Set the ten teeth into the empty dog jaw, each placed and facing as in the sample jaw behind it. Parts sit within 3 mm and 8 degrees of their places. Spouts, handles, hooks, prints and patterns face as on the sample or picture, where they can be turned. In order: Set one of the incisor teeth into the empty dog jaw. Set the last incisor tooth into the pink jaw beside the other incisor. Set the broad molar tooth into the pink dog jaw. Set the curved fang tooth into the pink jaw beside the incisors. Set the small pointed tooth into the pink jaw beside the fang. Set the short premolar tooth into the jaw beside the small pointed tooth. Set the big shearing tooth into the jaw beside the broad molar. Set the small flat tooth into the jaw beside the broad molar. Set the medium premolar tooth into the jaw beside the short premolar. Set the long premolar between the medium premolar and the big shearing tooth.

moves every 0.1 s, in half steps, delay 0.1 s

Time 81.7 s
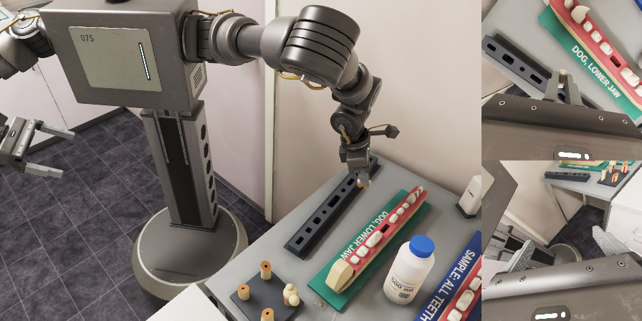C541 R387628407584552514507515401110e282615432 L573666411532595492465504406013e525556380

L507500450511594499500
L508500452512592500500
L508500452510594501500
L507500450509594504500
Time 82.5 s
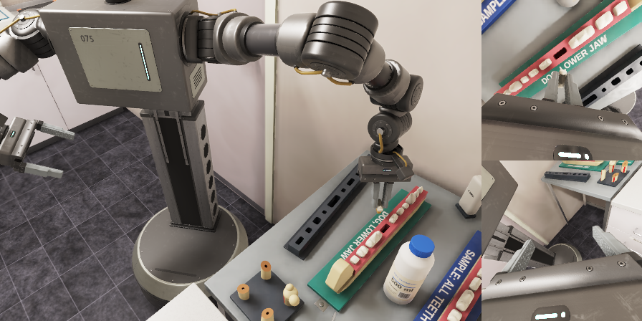C541 R387628407584552514507515401110e282615432 L576667390501597477402505518013e534557386

L505500460492582514500
L505502468489568513500
L503506477491546509500
L501508486494528506500
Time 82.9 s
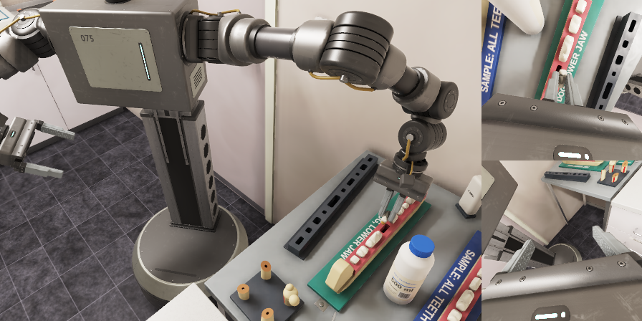C541 R387628407584552514507515401110e282615432 L577667382478595477427500568013e543563392

L501504493497512502500
hold
hold
hold
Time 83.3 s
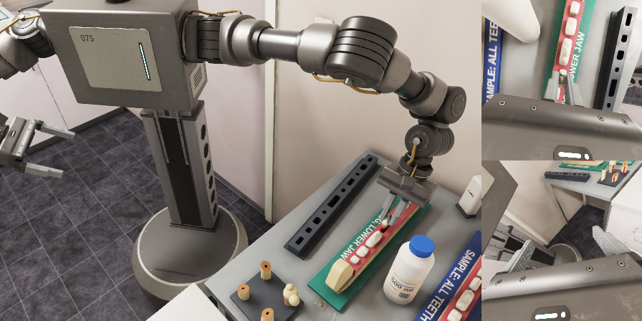C541 R387628407584552514507515401110e282615432 L578668381475594477433500574013e546566394

L502508499
L502516499
L502522499
L500524500
